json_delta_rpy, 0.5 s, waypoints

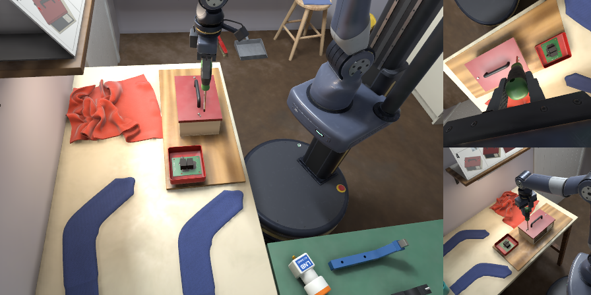R 483 -149 296, -1 -3 -100, 57 82 -3, 32. Base. Camera 857 418 843, -38 -47 -80, -83 55 8

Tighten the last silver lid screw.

{"arm": {"position": {"x": 5.6, "y": -6.1, "z": -2.0}, "rotation": {"roll": 0.0, "pitch": 0.0, "yaw": 1.7}, "grip": 0.00}, "base": {"forward": 0.4, "left": 0.1, "turn_left": 0.0}}
